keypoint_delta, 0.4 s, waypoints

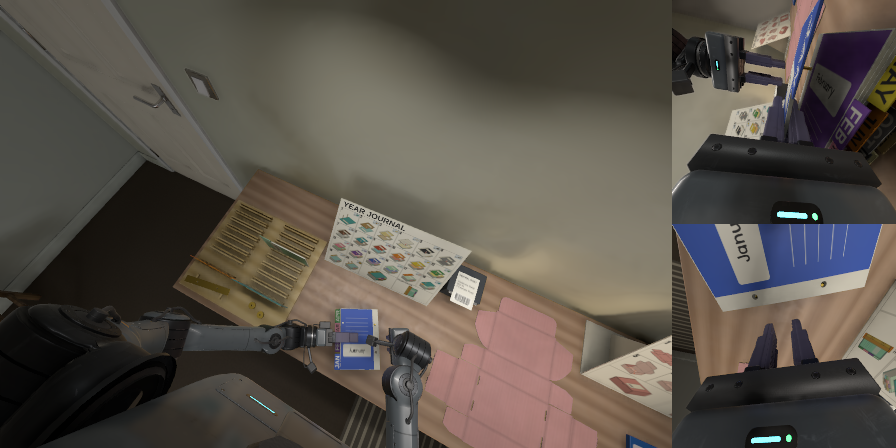R 177 882 -58, -4 100 0, 1 0 100, 24. L 59 888 -40, 100 8 -2, -8 100 0, 8. Base. Head 29 68. Camera 981, 0 93 37, 100 0 0

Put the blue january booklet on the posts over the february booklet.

R500500500 L501511500501496501500505501 B500500500
